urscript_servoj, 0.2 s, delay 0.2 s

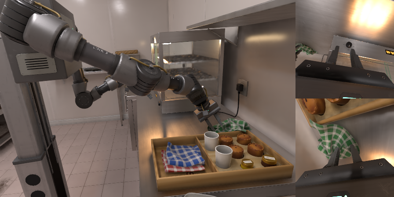R joints 57 2 -59 33 -30 -44 -8, 756 -134 44, 52 -6 -85, -84 10 -53, 34. L joints 1 -7 3 121 -3 -86 -9, 506 231 121, 58 -7 -81, 12 99 0, 35. Torso joints 944. Base. Camera 304 -861 456, 16 94 -30, 98 -19 -7
servoj([0.9984, 0.0397, -1.0324, 0.5781, -0.5205, -0.7708, -0.1315]) # right
rq_move(177) # right
servoj([0.0137, -0.1147, 0.0550, 2.1186, -0.0579, -1.5088, -0.1485]) # left
rq_move(174) # left
set_torso([0.944])
set_base([0.000, 0.000, 0.0000])

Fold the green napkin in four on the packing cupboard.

servoj([1.0161, -0.0104, -1.0362, 0.4392, -0.4674, -0.6967, -0.1910]) # right
